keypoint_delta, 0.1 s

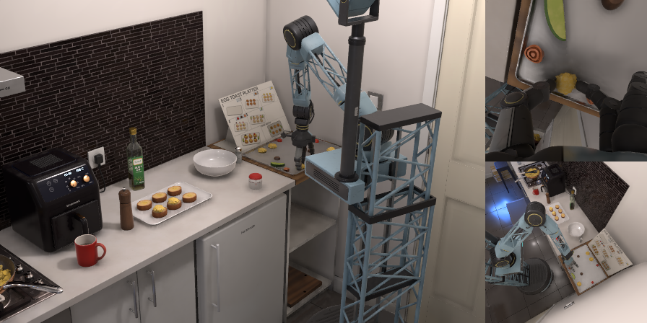R 283 1326 2854, 0 100 0, 33 0 94, 36, tips 0 -31 176, 30 119 162, 0 28 178, -30 118 163. Camera 1354, 0 42 91, 100 0 0

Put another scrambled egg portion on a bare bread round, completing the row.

R500500500505501514495501487t500505499i500499501m500495498r500494504
